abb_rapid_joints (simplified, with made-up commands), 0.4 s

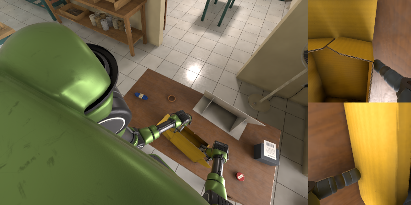R joints -12 6 59 -14 -72 -72, 425 -109 786, -5 43 -90, 3 90 43, 5, tips 0 -7 122, 12 14 128, -12 16 128. L joints -15 -3 79 -1 -41 -165, 458 104 844, -10 -12 -99, 99 -6 -9, 104, tips 0 29 146, 12 -91 135, -12 -93 134. Torso joints 822. Base. Camera 74 47 1810, 35 34 -87, 70 -72 0
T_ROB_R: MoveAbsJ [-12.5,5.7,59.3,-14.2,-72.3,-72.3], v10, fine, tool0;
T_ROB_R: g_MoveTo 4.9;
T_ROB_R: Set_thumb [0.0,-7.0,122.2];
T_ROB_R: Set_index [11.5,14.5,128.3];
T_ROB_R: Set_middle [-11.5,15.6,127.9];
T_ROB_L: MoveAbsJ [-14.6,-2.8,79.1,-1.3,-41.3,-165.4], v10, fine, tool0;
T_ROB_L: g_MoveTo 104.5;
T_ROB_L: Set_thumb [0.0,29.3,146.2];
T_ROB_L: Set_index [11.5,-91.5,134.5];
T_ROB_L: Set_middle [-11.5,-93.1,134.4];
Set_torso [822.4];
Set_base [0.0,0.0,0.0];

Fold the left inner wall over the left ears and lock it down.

T_ROB_R: MoveAbsJ [-14.0,7.9,54.5,-17.6,-72.7,-68.8], v50, fine, tool0;
T_ROB_R: g_MoveTo 0.2;
T_ROB_R: Set_thumb [0.0,-2.2,119.7];
T_ROB_R: Set_index [11.5,4.5,123.2];
T_ROB_R: Set_middle [-11.5,5.7,124.2];
T_ROB_L: MoveAbsJ [-15.0,-4.8,78.9,-2.8,-35.6,-163.8], v30, fine, tool0;
T_ROB_L: g_MoveTo 89.3;
T_ROB_L: Set_thumb [0.0,25.1,145.2];
T_ROB_L: Set_index [11.5,-83.0,138.0];
T_ROB_L: Set_middle [-11.5,-93.1,134.5];
Set_torso [820.5];
Set_base [0.0,-0.1,0.0];
